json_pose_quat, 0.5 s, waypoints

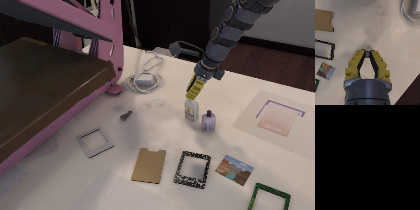R 533 165 101, 23 35 -91, 84 -54 0, 8. Camera 15 448 536, 73 -26 -63, -38 -92 -7
{"arm": {"position": [0.533, 0.165, 0.101], "rotation": [0.102, -0.855, -0.471, -0.189], "gripper": 0.008}}

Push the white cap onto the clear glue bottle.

{"arm": {"position": [0.533, 0.166, 0.111], "rotation": [0.104, -0.856, -0.471, -0.183], "gripper": 0.000}}
